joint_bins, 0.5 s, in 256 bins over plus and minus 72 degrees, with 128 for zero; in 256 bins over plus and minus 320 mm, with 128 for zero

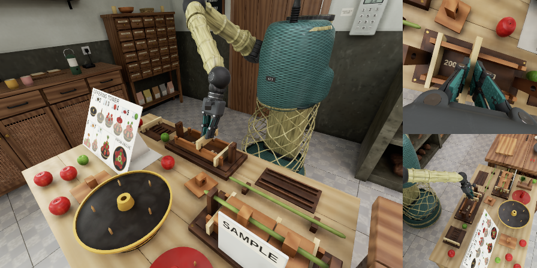R joints 124 11 49 101 98 48 72, 780 85 116, 35 5 -93, 18 -98 1, 11. Torso joints 520. Base. Camera 1211 587 540, -52 -66 -54, -76 64 -5

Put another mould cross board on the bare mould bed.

126 127 127 128 126 126 130 0 128 128 128 128
